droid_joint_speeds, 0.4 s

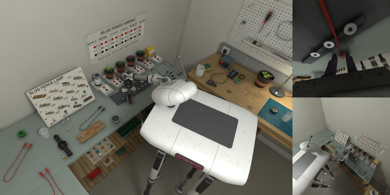R joints 85 102 -109 90 -53 94 45, 563 -288 865, -37 41 -84, -74 -67 0, 24. Torso joints 616. Base. Camera 51 642 2166, 24 -61 -76, -88 -46 9

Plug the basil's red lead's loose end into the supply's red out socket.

[0.00, 0.00, 0.00, 0.00, 0.00, 0.00, 0.00, 1.00, -0.001, 0.000, 0.000, 0.000]
